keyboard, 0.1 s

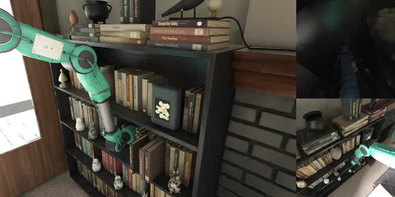R -14 622 1121, 56 6 83, 81 -24 -53, 47. Camera 715, 0 36 93, 100 -1 0

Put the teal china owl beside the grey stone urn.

> a3 r1 s4 x5
